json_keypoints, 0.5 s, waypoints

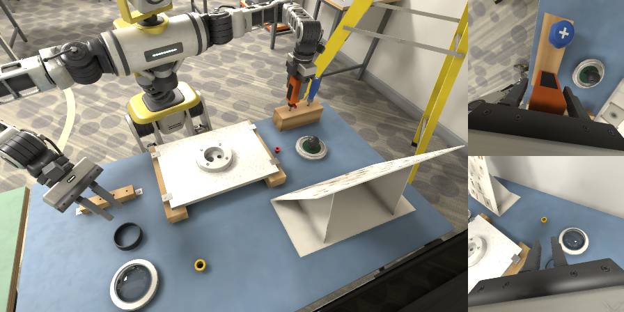R 451 -292 198, 63 43 -64, 57 -82 1, 21. L 290 400 168, -1 0 -100, 99 -17 -1, 69. Base. Camera 814 -197 705, -54 34 -77, 53 85 1
{"right": {"points": [375.8, -344.4, 274.9, 439.7, -275.5, 197.5, 463.0, -308.9, 197.7]}, "left": {"points": [290.4, 399.6, 288.1, 333.6, 392.5, 167.8, 245.9, 407.3, 168.3]}, "base": [0.0, 0.0, 0.000]}

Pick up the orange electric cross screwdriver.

{"left": {"points": [290.1, 399.7, 288.1, 314.9, 395.7, 167.9, 263.8, 404.3, 168.2]}, "base": [-0.2, -0.1, 0.000]}
